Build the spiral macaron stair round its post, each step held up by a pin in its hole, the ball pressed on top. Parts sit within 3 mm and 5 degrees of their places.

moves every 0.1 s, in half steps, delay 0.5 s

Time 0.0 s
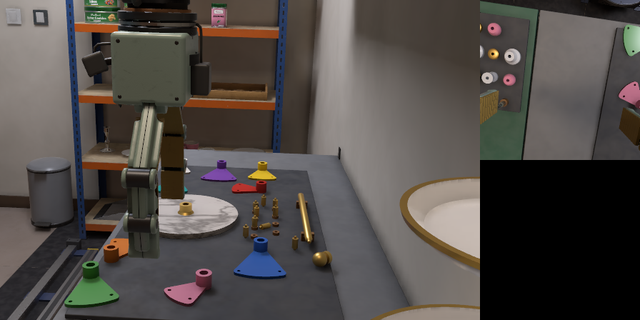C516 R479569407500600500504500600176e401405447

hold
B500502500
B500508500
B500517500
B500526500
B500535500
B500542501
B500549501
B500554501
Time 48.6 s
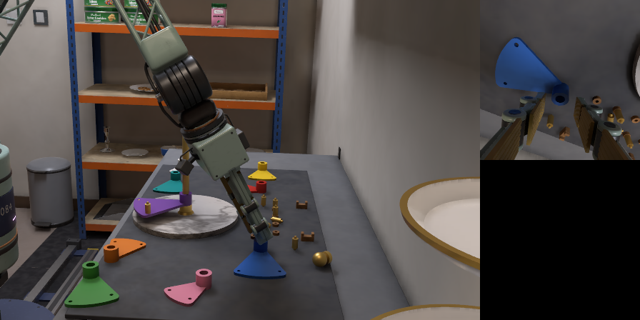C516 R513612509544588517465499594048e408453542

R500502500500500500460
R500502502500500500460
R500500500500500500460
R500498500500500500460
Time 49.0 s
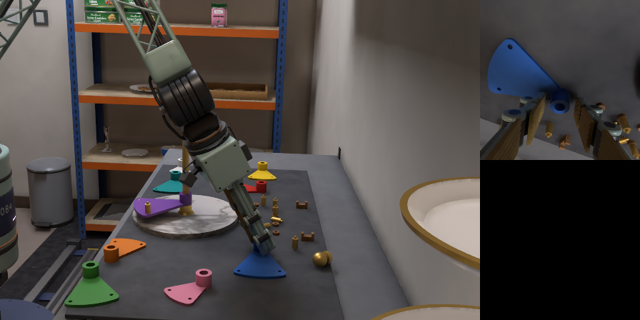C516 R515618509544588517465500594048e411456540

R500500500500500500465
R500500500
hold
hold
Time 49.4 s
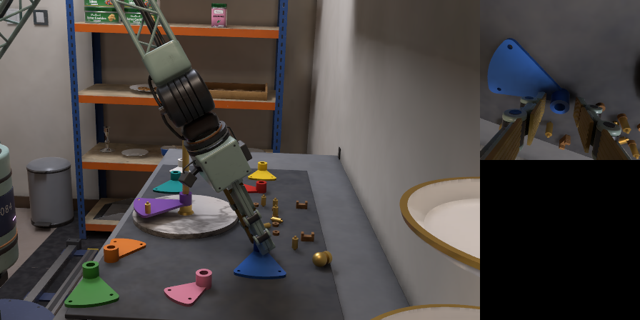C516 R515618510544588517465500594042e411457540

R500476500
R498452502
R492432508498502500500
R488428514498504500500
R476416524500508502500
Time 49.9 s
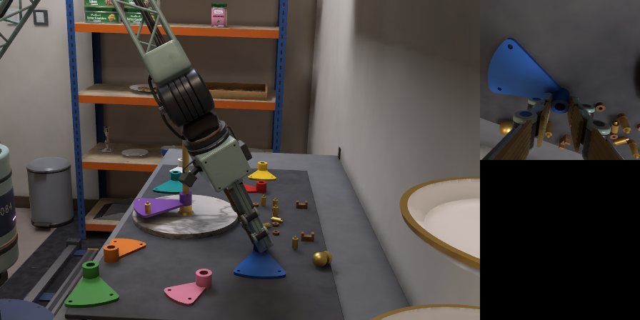C516 R515617509544588517465500594028e411456540

R464404532502510502500
R460398540502512502500
R460398540500512502500
R460398540500510502500
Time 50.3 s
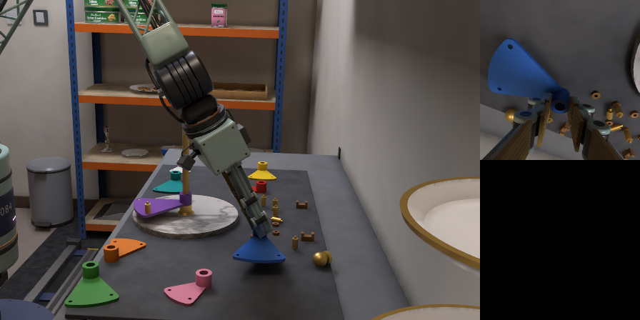C516 R514608510545588516466500594028e407451543

R458398540502510502500
R460398540502512502500
R460400540502512502500
R458402542502510502500
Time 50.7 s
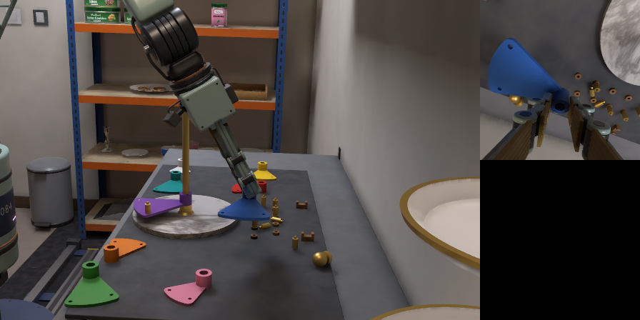C516 R507588517546588512474501597028e395437553

R452404546502510502500
R446412554502512502500
R438424560500514502500
R432442568500514502500
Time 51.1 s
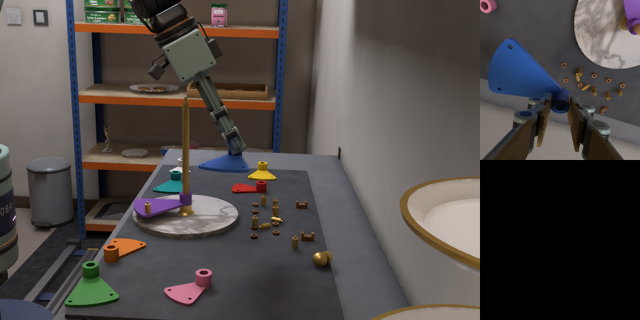C516 R498567526547588507483501599028e380423566

R427458575502512502500
R432476566502510504500
R444488554502508504500
R464498538
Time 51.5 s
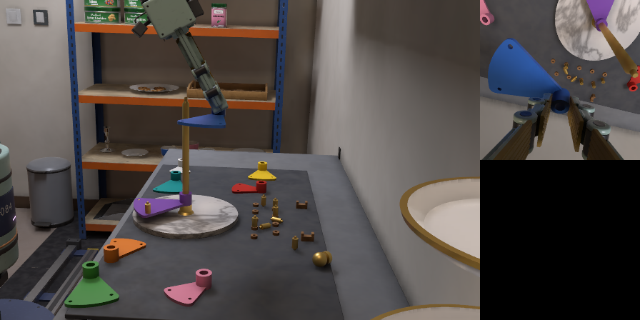C516 R488548536548588503492500600028e363412579

R478500522502502502500
R490502508
R498502502502500502500
hold
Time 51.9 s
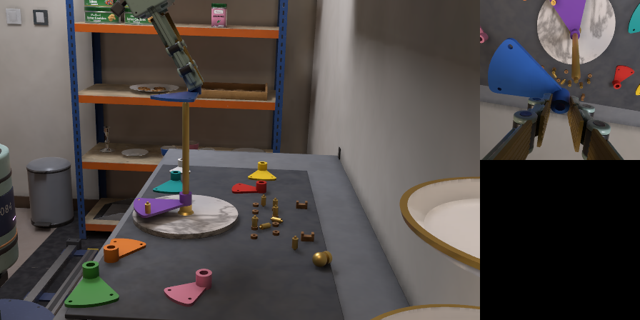C516 R474540550548588498502501600028e344404593

hold
R500512500
R500524500
R500534498
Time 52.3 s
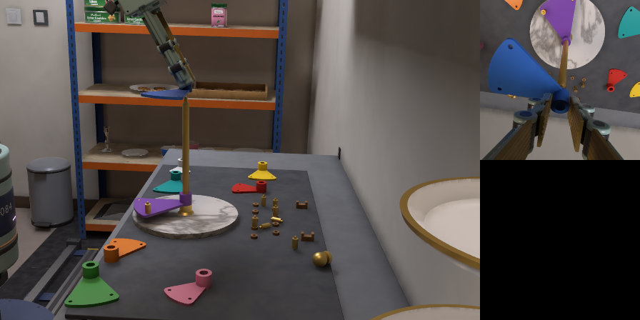C516 R470540554547588498503500600028e338403596

R498534498
R498544500
R500558500
R500574500
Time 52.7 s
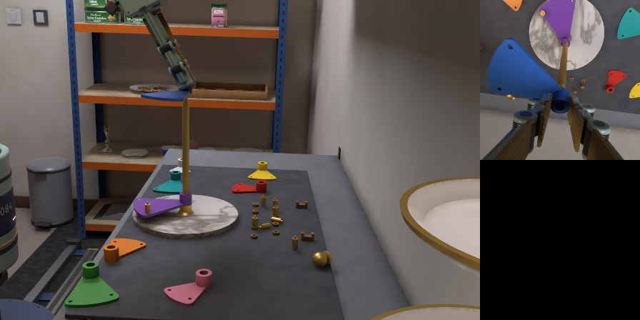C516 R470541554547588499503500600028e339403596

R500588500
R498592500
R498592500
R498582500
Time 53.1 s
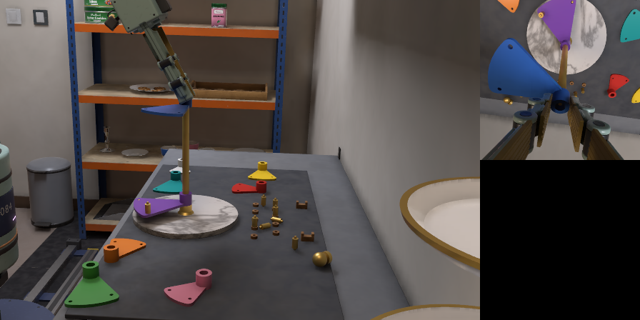C516 R470550554547588499503500600028e343404594

R500572500
R498564502
R498558502
R498552500
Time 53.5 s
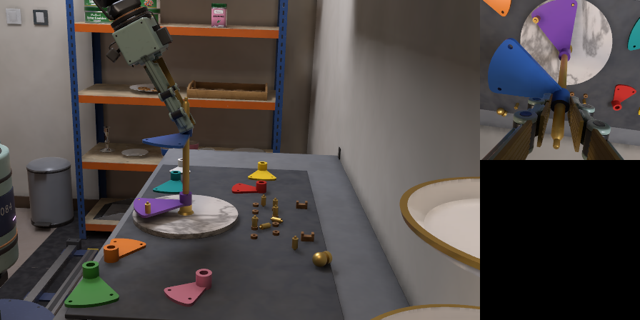C516 R470568554547588499503500600028e354407589

R500550500
R500550500
R500552500
R498550500
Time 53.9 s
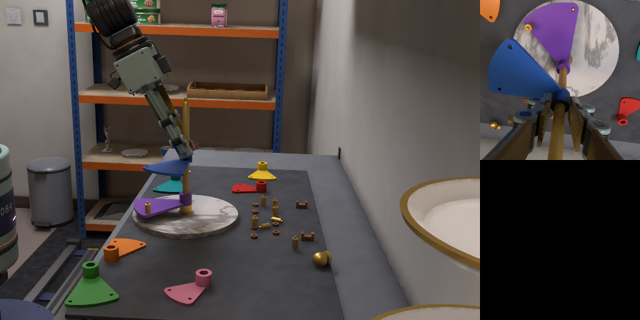C516 R470583554547588499503500600028e366412584

R498540500
R498526500
R500514500
R500508502500502502500
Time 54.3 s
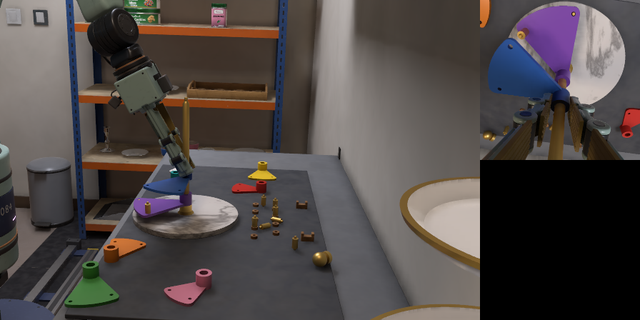C516 R470594554547588499503500600028e374417580

R500504502
hold
hold
R500502500500500500522
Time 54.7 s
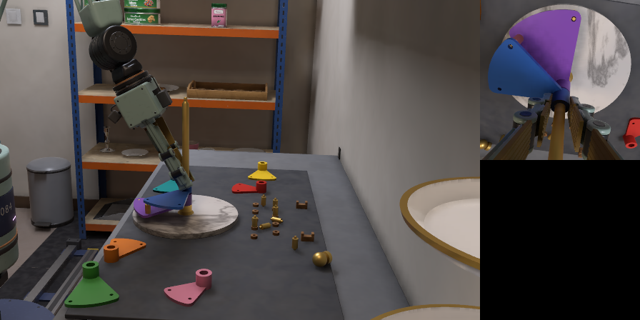C516 R470601554547588499503500600028e381421577

hold
hold
hold
hold
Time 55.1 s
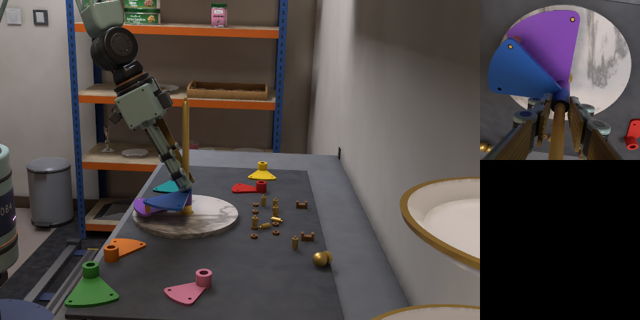C516 R470602554547588498504500600028e382421577

hold
hold
hold
R482486502
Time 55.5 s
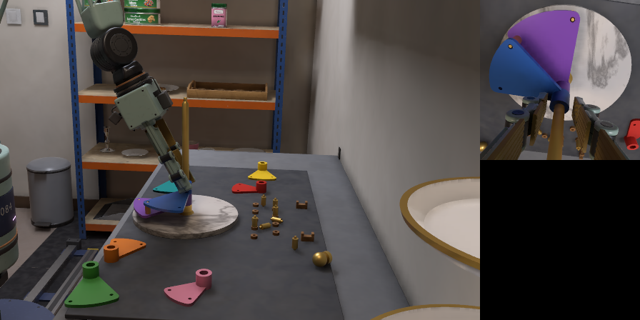C516 R470602554547588498504500600049e382421577

R464472502
R452462496
R456466490500500502497
R470480478500500506500
R488492466500500508500
R500504456500500508500
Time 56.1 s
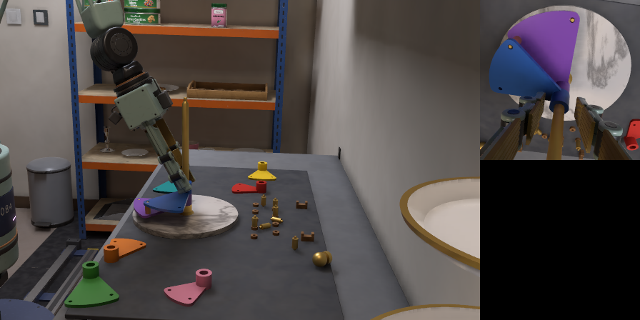C516 R469601554546589498504500600050e381420577

R498502456500500508500
R500502452500500508500
R506504448500500508500
R510508448500500508500
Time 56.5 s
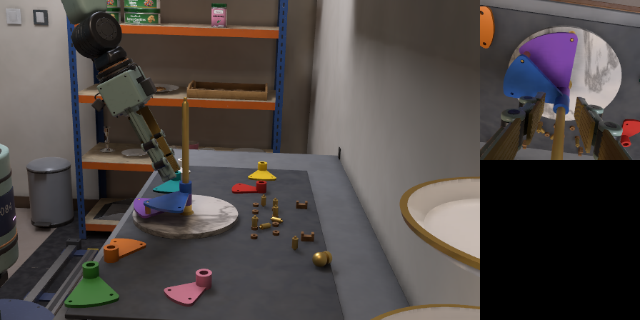C516 R460594552546589498504500600047e371415579

R510506446498500508500
R518508446498500508495
R530512442498500510500
R542516442498500512500
